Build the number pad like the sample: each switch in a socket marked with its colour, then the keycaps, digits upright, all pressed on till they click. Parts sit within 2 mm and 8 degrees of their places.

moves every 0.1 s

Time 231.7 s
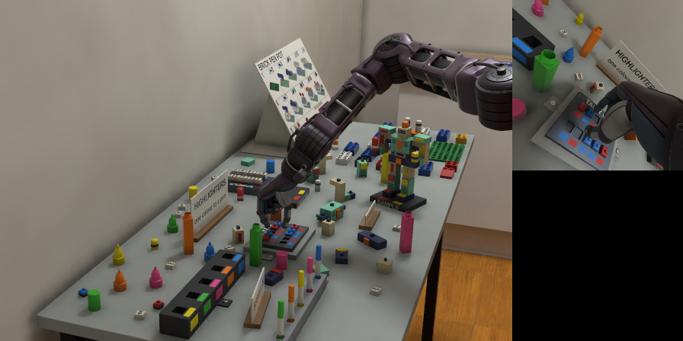C520 R512673633512599495407513535015t512520604i513559605m505536562r492534554l482533550e576588658

R501500499500500499500
Rr500500501
hold
R500502499
R500505498
R500508498501500499500
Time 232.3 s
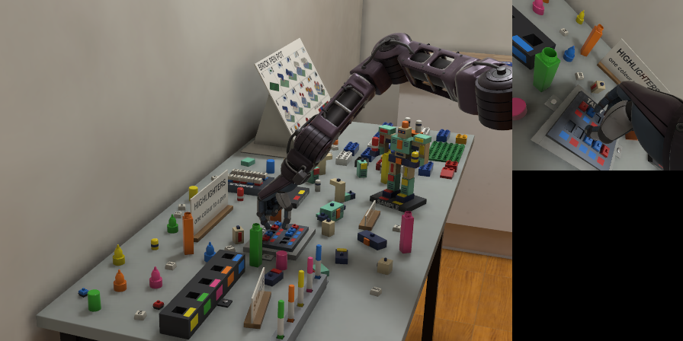C520 R512674633513599495408514536015t512520604i513558605m505537563r492534555l482533550e576588657

R500510499
R501513499
R502515499i500502501
R503515499i500503502
Ri500504503
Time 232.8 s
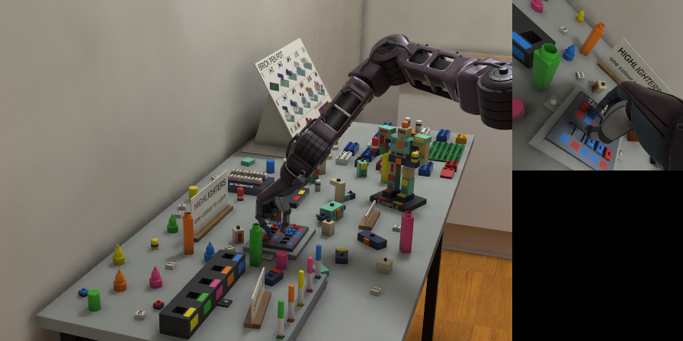C520 R512676633511599496408512536013t512520604i513555603m505537563r492534555l482533550e574589656

Ri500505503
Ri500507503
R504512498i500508503
R502503498i500509504
R499492498500498498500i500509504
R488486497503490505500i499509503
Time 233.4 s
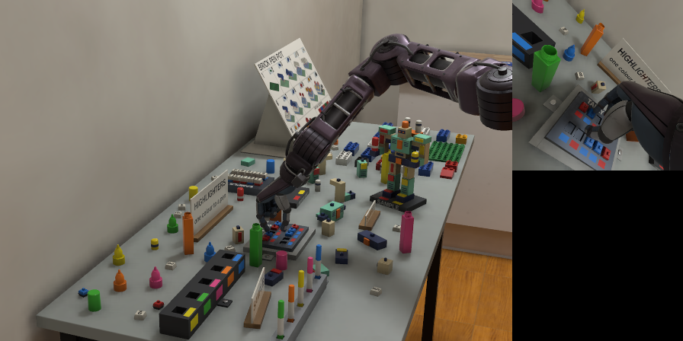C520 R511675634512599496407513535016t512520604i513561607m505537563r492534555l482533550e575589657

R476481494507480511500i499501500
R465479490508471509500i500496498
R458479488508466504500i500495498
R455481486508464501500
R458483483508463502500
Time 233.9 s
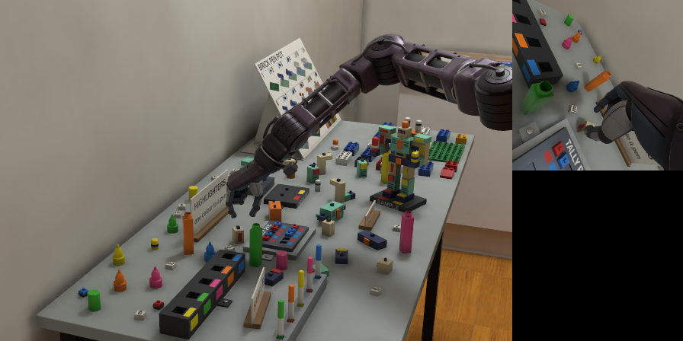C520 R493665630500599511401501485015t512520604i513559606m505537563r492534555l482533550e569588653

R462485476507463503500
R468488470507466504500
R479491459505474503500
R492494451503484502500
R508497447501492502500
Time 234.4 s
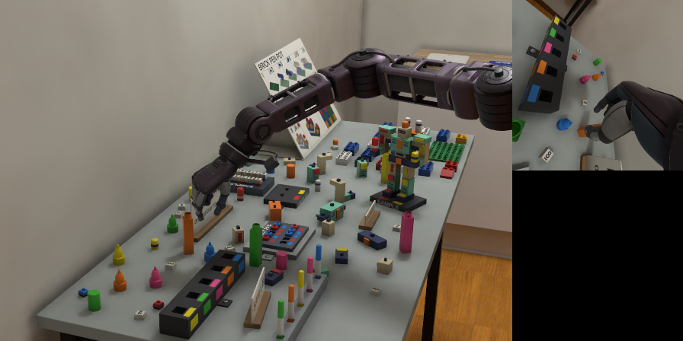C520 R478660615488598517420501440015t512520604i513558606m505537563r492534555l482533550e558594645

R521500449
R531503452500500500500
R534506456
R530507465
R523506476
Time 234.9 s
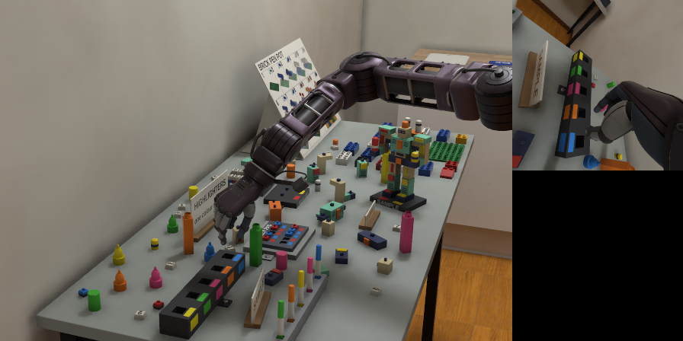C520 R490661590486598517422500437015t512520604i513558606m505537563r492534555l482533550e557595643

R513503487
R505501495
hold
R501500500
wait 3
R501500500
hold
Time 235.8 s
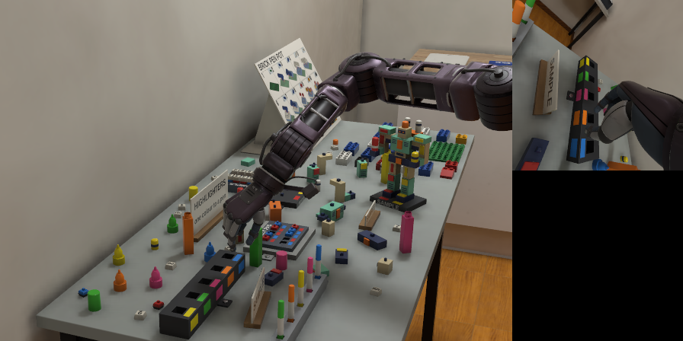C520 R495662585487598517422500437015t512520604i513558606m505537563r492534555l482533550e557595643

hold
hold
B504498500
B513491499
B526483499
B538476498
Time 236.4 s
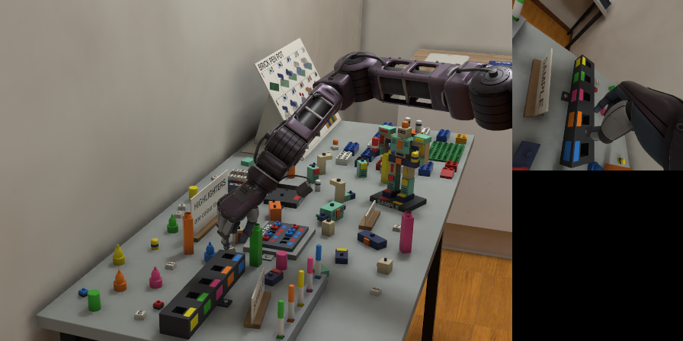C520 R490661585486598517422500437015t512520604i513558606m505537563r492534555l482533550e550595642

B545472498
R499501498 B545472498
B540475498
B529481499
B516489499
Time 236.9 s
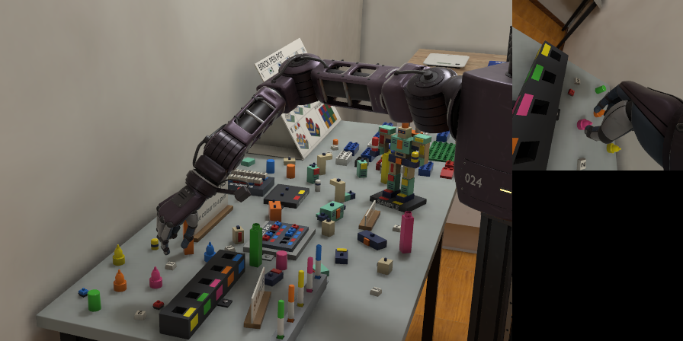C520 R462663583487598517422501438015t512520604i513558606m505537563r492534555l482533550e525595640

hold
hold
hold
hold
hold
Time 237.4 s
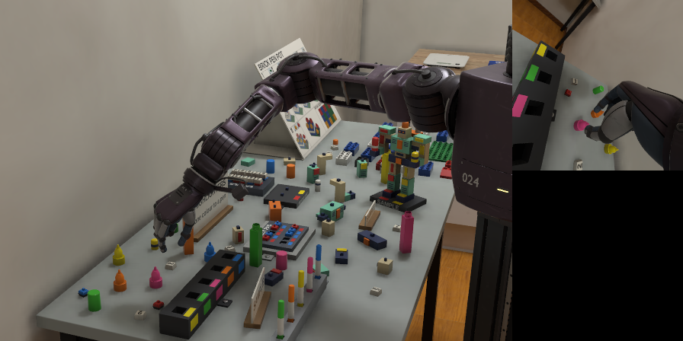C520 R462662583487598517422500438015t512520604i513558606m505537563r492534555l482533550e524595640

hold
hold
hold
R497505489501493501500
R493513477502486503500
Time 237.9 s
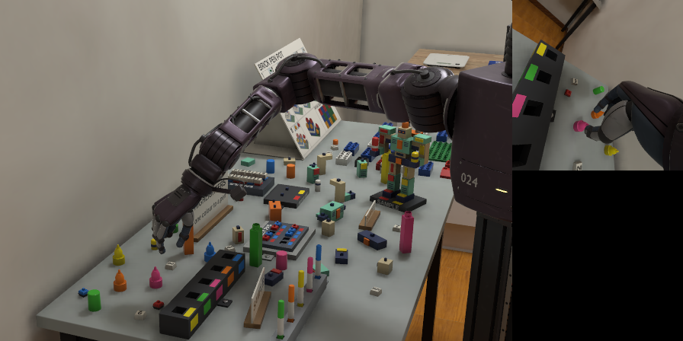C520 R461663582486597517424500435015t512520604i513558606m505537563r492534555l482533550e523596639

R490522469503481504500
R489526468503480504500
R491524473502483503500
R494519481501488502500
R498510490501494501500
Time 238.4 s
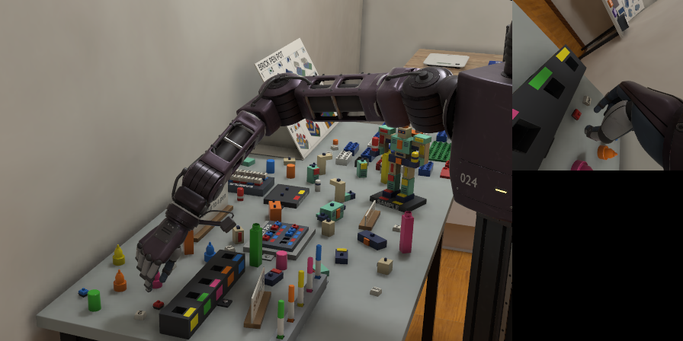C520 R456675568476596515447500415015t512520604i513558606m505537563r492534555l482533550e516604628

hold
hold
hold
hold
R504508498500499501500
R506515497
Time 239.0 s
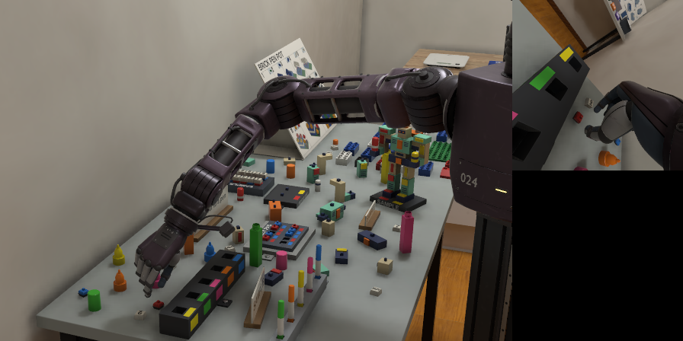C520 R456676567475596515449500414015t512520604i513558606m505537563r492534555l482533550e515605627

R505517498500499500500
R502514499
R501509499
R501504500
hold
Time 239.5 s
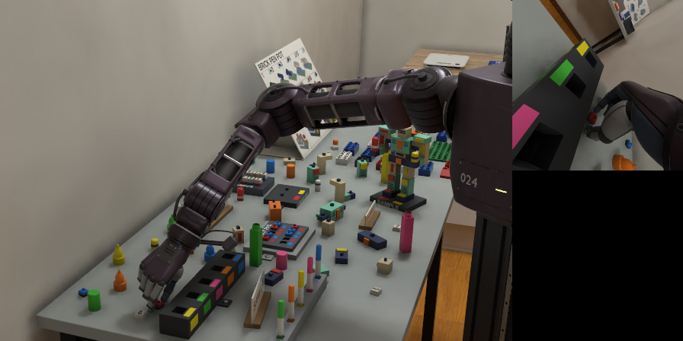C520 R457683566474596515450500414015t512520604i513558606m505537563r492534555l482533550e515608626

hold
Rt500503501i500494500
hold
Rt501504500i501493499
Rt500505500i501492500
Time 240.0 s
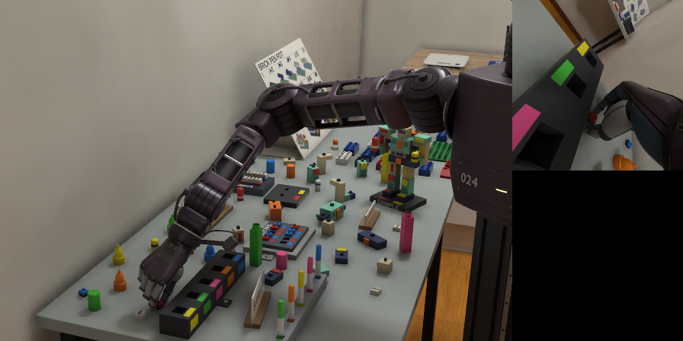C520 R457683566474596515450500414009t512523605i513553605m505537563r492534555l482533550e515608626

Rt501505500i501494500
Rt500505500i500494500
Rt500501500i501495499
Rt501506498i502491497m500500499r500500499
Rt501512496i502486495m500500497r500500497l500500498
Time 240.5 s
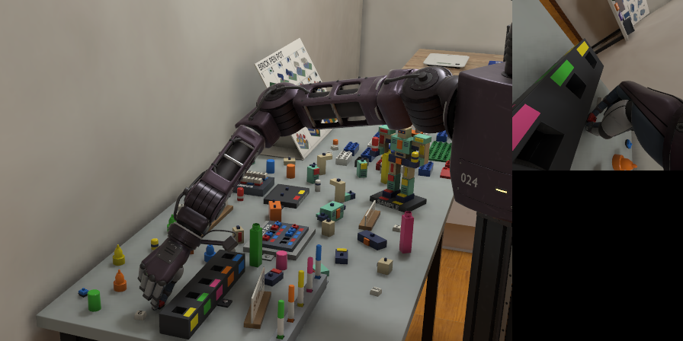C520 R457683566474596515450500414005t512525605i513549606m505537563r492534555l482533550e515608626

Rt502517494i503484493
R501499499i503486494m500500497l501500498
R500495499i502485494m500500497r500500498l501500498
R499488504i501485494r500500498
R497480513t502511497i501489496m500500497r500500498l500500498
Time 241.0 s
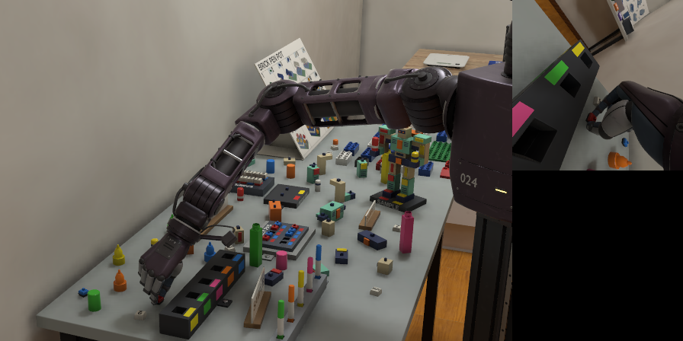C520 R457681567475596515450500414003t512527604i513548605m505537558r492534552l483533547e515606627

R496472523t502507498i501493498r500500498l500500498
R495466531500501500500m500500498r500501498
R495465537500503500500m500500498l500501499
R497470542500504500500
R499476546500505500500
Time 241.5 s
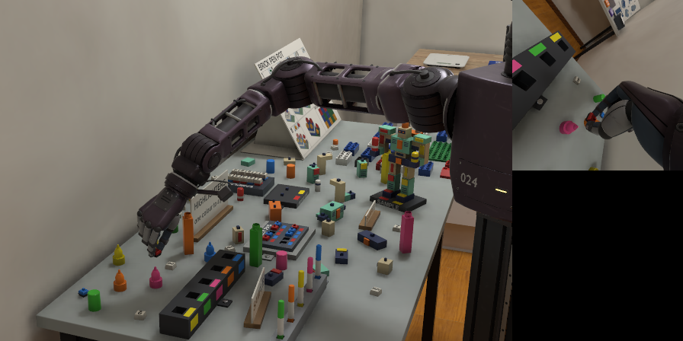C520 R454664587475596516446500416004t513527604i513549606m505537555r492534549l482534545e522597638

R501480548500507500500
R505481548500509500500
R509481548500511500500
R515481546500514500500e529486522
R520481544501518500500e533484521
